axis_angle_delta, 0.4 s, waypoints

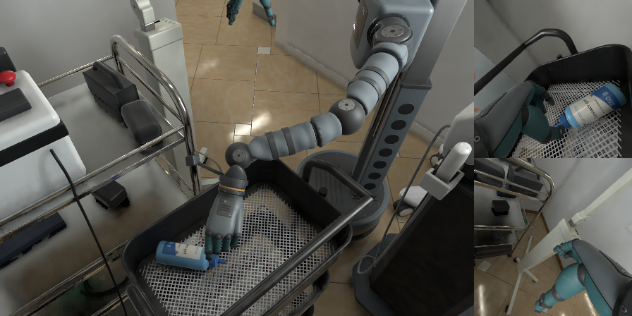R 434 81 1053, 0 0 -100, 100 0 0, 96, tips 15 -12 123, 21 106 124, 4 106 125, -13 107 122, -28 104 102. L 470 663 812, 12 23 -97, -7 -97 -24, 28, tips 15 -17 124, 15 -76 125, 6 -43 73, -10 -40 65, -21 -39 59. Camera 373 1037 1580, 7 -64 -76, -99 -11 0

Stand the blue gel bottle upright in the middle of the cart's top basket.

right position: 0.0 0.0 0.0; rotation: 0.87 -0.43 -0.25 0.1
left position: 0.0 0.0 -0.3; rotation: -0.07 0.28 -0.96 0.1; gripper: 3.3; thumb: -0.1 0.2 0.0; index: 0.0 -0.4 0.0; middle: 0.0 0.0 0.1; ring: 0.0 0.0 0.1; little: 0.0 0.0 0.1
